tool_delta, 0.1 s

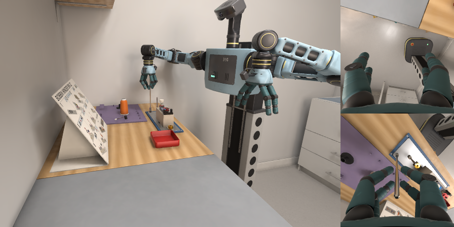R -132 226 1316, 0 100 0, 89 0 -46, 13, tips 18 -15 131, 19 15 131, -19 13 131, -19 -13 130. L 307 187 725, 0 100 0, -51 0 86, 112, tips 19 66 131, 19 -66 131, -19 -66 131, -19 66 131. Base. Camera 406, 1 29 96, 100 -2 0

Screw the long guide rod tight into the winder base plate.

R504511501500500422501t500500500i500500500m500501500r500499500 L500500500 B500500500
